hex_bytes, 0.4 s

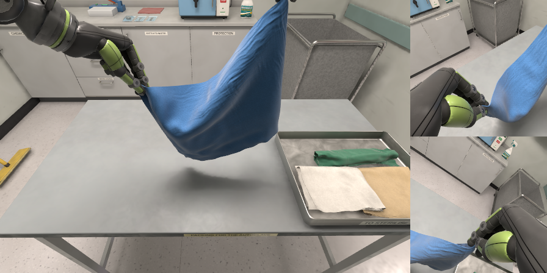R 128 55 379, -5 100 1, 5 -1 100, 0, tips 15 56 119, 24 47 125, 5 38 120, -10 43 56, -22 42 51. L -128 206 352, 42 90 -13, -25 -2 -97, 0, tips 16 -43 124, 22 -51 126, 6 -45 124, -10 -43 56, -22 -42 51. Base. Head 0 44. Camera 1343, 0 70 72, 100 0 0

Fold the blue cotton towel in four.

721784A3A8027C979FFFF80080080080080080080080080080080080080080080070884B63189C545671FFF800800800800800800800800800800800800800800800800800800800800
